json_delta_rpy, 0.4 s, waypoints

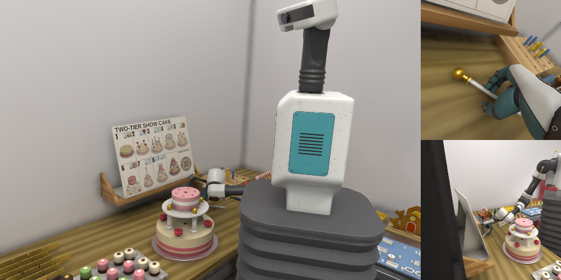R 391 -507 23, 19 -4 -98, 26 -96 8, 28, tips 15 26 124, 24 68 125, 6 69 125, -10 41 65, -21 40 59. Base. Camera 69 837 691, 21 -95 -25, -97 -23 4

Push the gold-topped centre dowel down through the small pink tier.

{"arm": {"position": {"x": 15.8, "y": 4.9, "z": 3.7}, "rotation": {"roll": 1.3, "pitch": 18.1, "yaw": -0.4}, "thumb": {"thumb_x": 0.0, "thumb_y": 0.1, "thumb_z": 0.0}, "index": {"index_x": 0.0, "index_y": -0.3, "index_z": 0.0}, "middle": {"middle_x": 0.0, "middle_y": -0.1, "middle_z": 0.0}, "ring": {"ring_x": 0.0, "ring_y": -1.0, "ring_z": 1.0}, "little": {"little_x": 0.0, "little_y": -1.0, "little_z": 1.0}}, "base": {"forward": 0.1, "left": 0.1, "turn_left": 0.0}}
